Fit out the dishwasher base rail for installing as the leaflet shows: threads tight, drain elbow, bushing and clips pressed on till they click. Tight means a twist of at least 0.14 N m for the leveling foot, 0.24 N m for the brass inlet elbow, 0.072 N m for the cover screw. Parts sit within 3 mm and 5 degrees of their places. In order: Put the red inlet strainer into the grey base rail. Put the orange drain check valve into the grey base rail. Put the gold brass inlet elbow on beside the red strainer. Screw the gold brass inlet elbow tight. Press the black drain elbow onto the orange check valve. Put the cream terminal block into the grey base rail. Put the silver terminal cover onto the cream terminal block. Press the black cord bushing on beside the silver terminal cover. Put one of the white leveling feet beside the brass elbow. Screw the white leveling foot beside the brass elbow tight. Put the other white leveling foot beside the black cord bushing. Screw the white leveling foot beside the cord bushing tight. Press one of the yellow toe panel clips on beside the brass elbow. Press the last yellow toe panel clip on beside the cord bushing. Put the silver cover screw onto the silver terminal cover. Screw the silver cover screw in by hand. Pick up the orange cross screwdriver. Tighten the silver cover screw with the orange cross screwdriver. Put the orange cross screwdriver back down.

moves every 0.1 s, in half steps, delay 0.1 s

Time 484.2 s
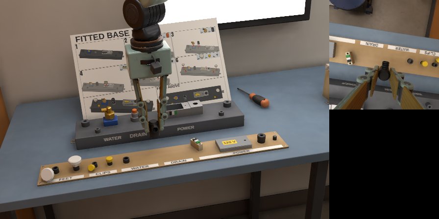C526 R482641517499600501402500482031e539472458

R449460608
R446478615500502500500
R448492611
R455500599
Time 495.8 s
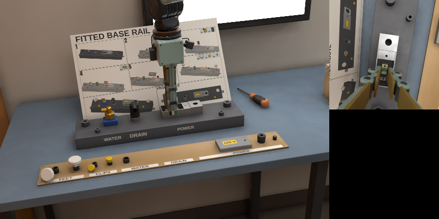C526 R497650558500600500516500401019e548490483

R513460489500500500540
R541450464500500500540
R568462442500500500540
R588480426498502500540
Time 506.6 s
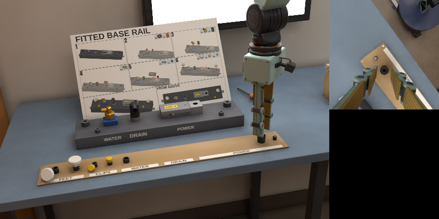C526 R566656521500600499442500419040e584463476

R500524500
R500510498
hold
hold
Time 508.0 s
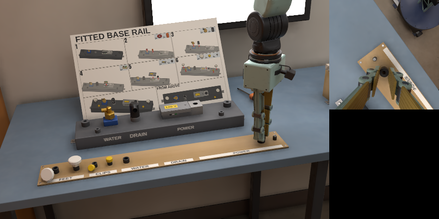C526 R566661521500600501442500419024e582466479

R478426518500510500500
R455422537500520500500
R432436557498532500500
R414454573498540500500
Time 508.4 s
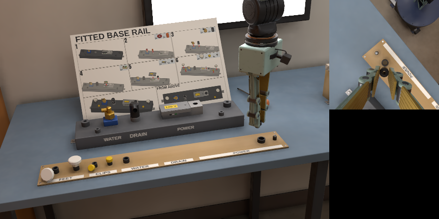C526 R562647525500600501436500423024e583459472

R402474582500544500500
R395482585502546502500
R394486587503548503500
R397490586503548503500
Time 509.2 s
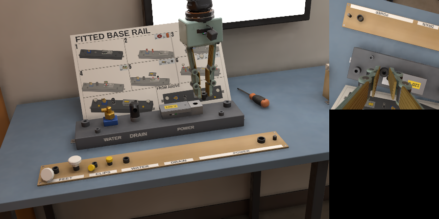C526 R522637557502600498403502476024e564476480

R482508515503508505500
hold
hold
hold
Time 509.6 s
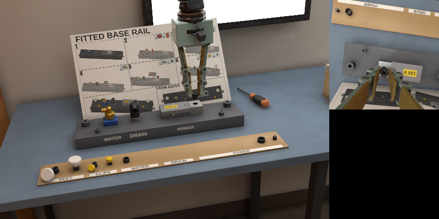C526 R517638561500600499401500484024e562479482

R500514502
R502526502502500498500
R502530502
R500524498
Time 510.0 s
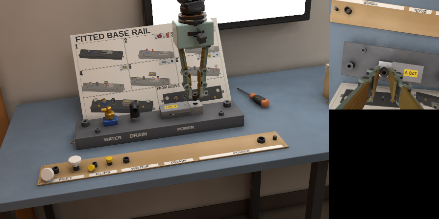C526 R518641562500600500401500484024e562480483

R500524500
R500524500
R500520500
R500520500
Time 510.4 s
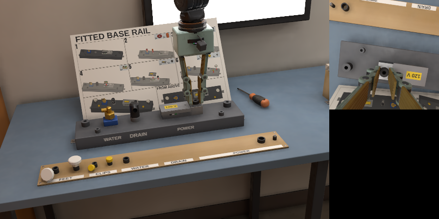C526 R518646561501600501401501484024e560482484

R500522500
hold
hold
R500514500
R500508500
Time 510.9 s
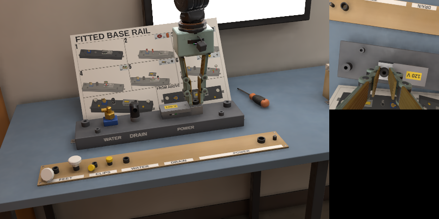C526 R517646561500600501401500484024e560482485

R500502500
R500496500
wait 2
R500494500500500500510
R500494500500500500509
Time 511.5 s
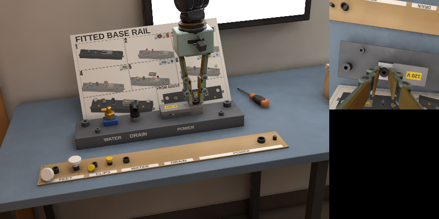C526 R517646561500600501401500484024e561482484

hold
hold
hold
hold
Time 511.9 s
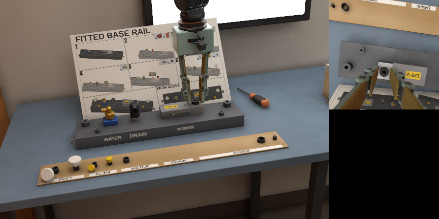C526 R517645561500600501401500484034e561482484

R497480497
R488460491498500500518
R459452472500498500500
R427466453500494500500
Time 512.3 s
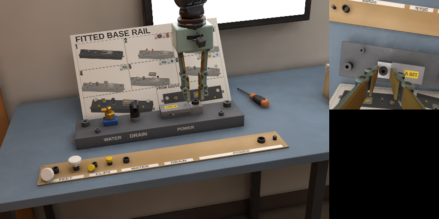C526 R516641561500600501401500483034e561480482

R404480435500492500500
R399490430498492500500
R397500428498492500500
R393502427498490500500
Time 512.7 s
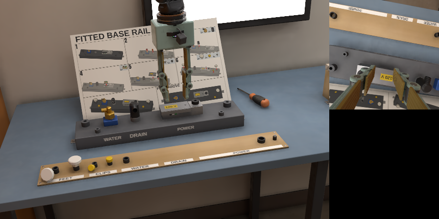C526 R498636549500600501402500479052e552476473

R393502427500492502500
R393500429500492502500
R393498429498492502500
R393500429497492503500
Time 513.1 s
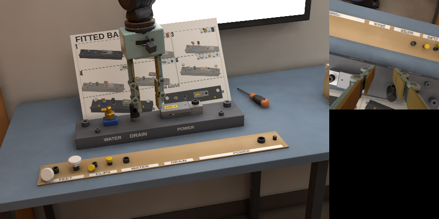C526 R476636533501600501404502473052e538478464

R395502427497492503500
R395500427499490504500
R393502429500490502500
R395502429500492502500
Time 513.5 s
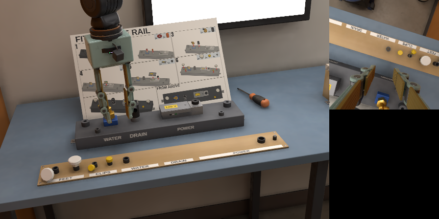C526 R453636518501600501406501467052e526482455

R396508432499492504500
R404520435499492504500
R420536445499494504500
R440550458497496503500
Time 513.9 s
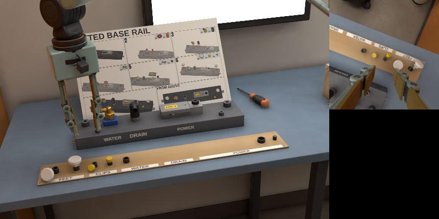C526 R432637503502600501408502461052e513489447

R466548478
R485538493499498504500
R498518500
hold
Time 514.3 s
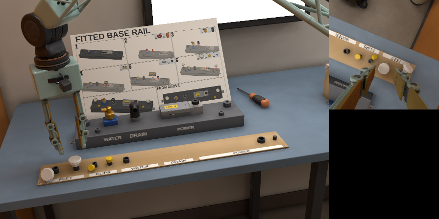C526 R423646497502600500409502459052e506497445

R502502502
hold
R502504500
R502516500
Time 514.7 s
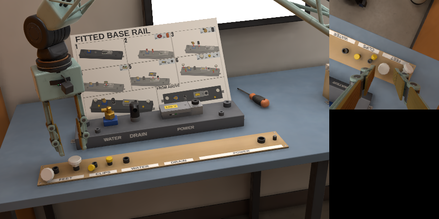C526 R423647497500600500409500459052e506497445

R502530502500500502500
R500540502
R500538502
R500530500
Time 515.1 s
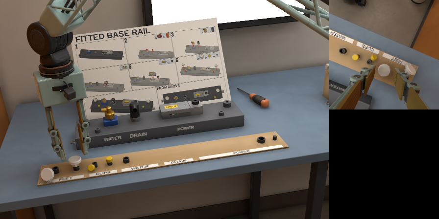C526 R423653498500600500409500459052e505499447

R502522500
R500512498
hold
R500500500
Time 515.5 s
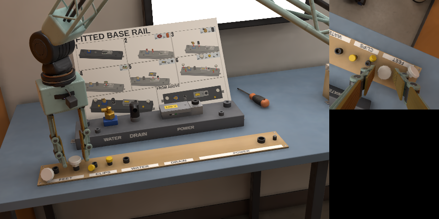C526 R423658498500600500409500459052e504502448

R500500500500500500477
hold
R500500500
hold
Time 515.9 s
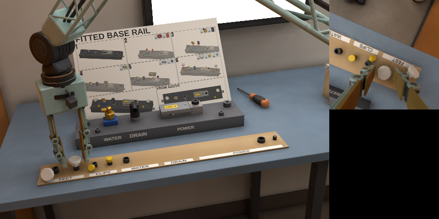C526 R423658497500600500409500459050e504502448

hold
hold
hold
hold
R500476500500500500504
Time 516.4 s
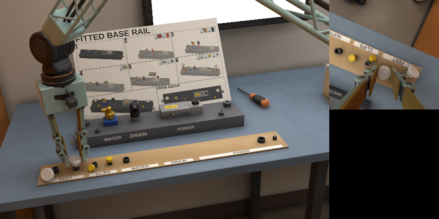C526 R423658498499600500409500459036e504502448

R501450504500494500500
R501428523500468500500
R499430543498442500500
R498452553498428498500
